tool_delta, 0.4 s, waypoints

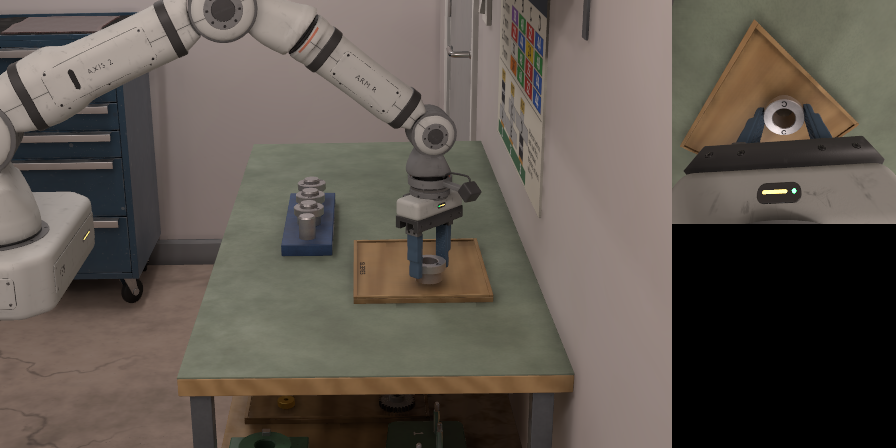R 137 662 1685, 0 100 0, -70 0 -71, 54. Base. Camera 703, -1 33 94, 100 2 0

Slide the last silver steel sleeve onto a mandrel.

R470501429500500500490 B500500500
